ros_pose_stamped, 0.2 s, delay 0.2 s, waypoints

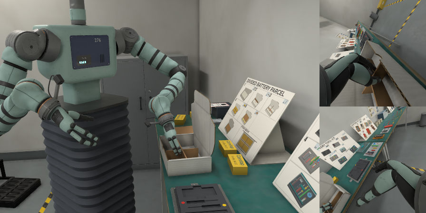R 411 -250 226, 27 84 -47, 81 -47 -36, 81, tips 13 -10 103, 18 89 104, 3 90 105. L 440 100 38, 26 21 -94, -75 65 -6, 15, tips 13 -25 105, 18 -53 106, 4 -53 105. Base. Camera 1018 -649 463, -64 73 -25, 76 65 -4
right_pose: {position: {x: 0.4107, y: -0.2501, z: 0.2256}, orientation: {x: -0.784, y: -0.347, z: -0.343, w: 0.383}}
right_gripper: {position: 0.0806}
right_thumb: {thumb_x: 0.0126, thumb_y: -0.0103, thumb_z: 0.1033}
right_index: {index_x: 0.0178, index_y: 0.0890, index_z: 0.1043}
right_middle: {middle_x: 0.0034, middle_y: 0.0896, middle_z: 0.1053}
left_pose: {position: {x: 0.4397, y: 0.0995, z: 0.0383}, orientation: {x: -0.414, y: 0.894, z: 0.041, w: 0.166}}
left_gripper: {position: 0.0153}
left_thumb: {thumb_x: 0.0130, thumb_y: -0.0252, thumb_z: 0.1050}
left_index: {index_x: 0.0176, index_y: -0.0530, index_z: 0.1059}
left_middle: {middle_x: 0.0035, middle_y: -0.0532, middle_z: 0.1053}
base: {forward: 0.0000, left: 0.0000, turn_left: 0.000}

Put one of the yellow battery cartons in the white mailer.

right_pose: {position: {x: 0.4099, y: -0.2500, z: 0.2257}, orientation: {x: -0.784, y: -0.348, z: -0.343, w: 0.383}}
left_pose: {position: {x: 0.4312, y: 0.1016, z: 0.0632}, orientation: {x: -0.417, y: 0.893, z: 0.045, w: 0.162}}
left_gripper: {position: 0.0155}
left_thumb: {thumb_x: 0.0123, thumb_y: -0.0249, thumb_z: 0.1050}
left_index: {index_x: 0.0176, index_y: -0.0531, index_z: 0.1059}
base: {forward: -0.0002, left: 0.0006, turn_left: -0.001}
